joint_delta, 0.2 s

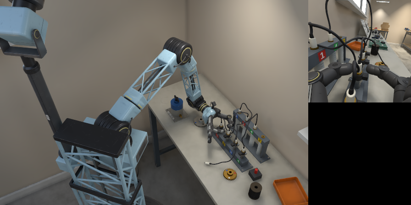R joints 23 64 -1 103 101 -85 75, 473 -474 132, -54 -83 -12, -84 54 4, 28, tips 0 -27 158, 30 125 157, 0 24 160, -30 122 160. Torso joints 634. Base. Camera -743 -604 1523, 65 31 -70, 36 -93 -7

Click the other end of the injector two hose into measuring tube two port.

R480490513479525475473500t500500500i500500500m500500500r500503497 B500500500
